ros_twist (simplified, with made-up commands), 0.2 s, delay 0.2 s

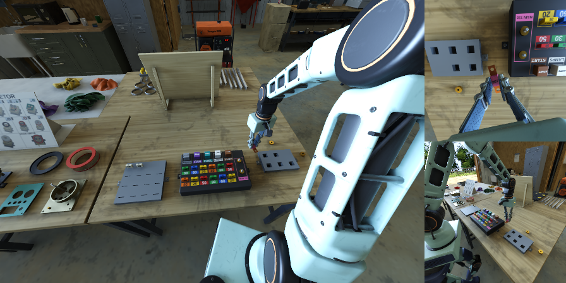R 477 100 107, 2 -1 -100, -60 80 -2, 19. Base. Camera -7 159 657, 61 20 -77, 31 -95 0

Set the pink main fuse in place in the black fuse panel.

twist: {linear: {x: -0.199, y: 0.061, z: 0.023}, angular: {x: -0.02, y: 0.01, z: -0.41}}
gripper: {position: 0.001}
cmd_vel: {linear: {x: 0.000, y: 0.000}, angular: {z: 0.00}}
